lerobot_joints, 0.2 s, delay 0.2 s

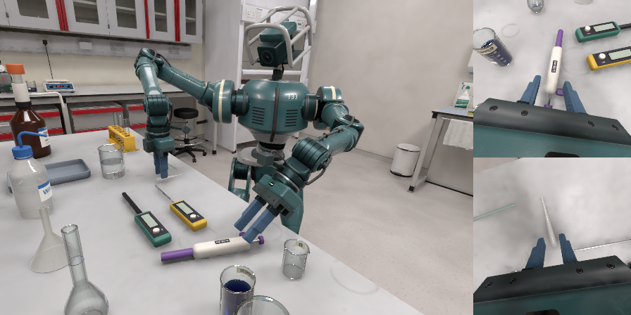R joints -36 125 24 106 -65 68 -106, 425 -354 29, -2 1 -100, 71 71 0, 28. L joints 86 -1 -79 33 99 -51 135, 699 -75 44, 39 -60 -70, -91 -38 -18, 44. Torso joints 325. Camera 1151 -69 372, -93 -7 -35, -9 99 5
{"right_j1.pos": -35.7, "right_j2.pos": 125.5, "right_j3.pos": 24.4, "right_j4.pos": 105.8, "right_j5.pos": -64.7, "right_j6.pos": 68.4, "right_j7.pos": -106.1, "right_grip.pos": 26, "left_j1.pos": 85.7, "left_j2.pos": -1.5, "left_j3.pos": -79.4, "left_j4.pos": 33.3, "left_j5.pos": 99.4, "left_j6.pos": -50.9, "left_j7.pos": 135.4, "left_grip.pos": 40, "t1.pos": 324.7}

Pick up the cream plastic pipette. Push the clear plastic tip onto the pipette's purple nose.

{"right_j1.pos": -37.6, "right_j2.pos": 125.5, "right_j3.pos": 23.9, "right_j4.pos": 106.1, "right_j5.pos": -65.9, "right_j6.pos": 66.0, "right_j7.pos": -105.6, "right_grip.pos": 26, "left_j1.pos": 85.1, "left_j2.pos": -9.0, "left_j3.pos": -77.0, "left_j4.pos": 20.0, "left_j5.pos": 101.0, "left_j6.pos": -50.9, "left_j7.pos": 127.6, "left_grip.pos": 40, "t1.pos": 324.8}
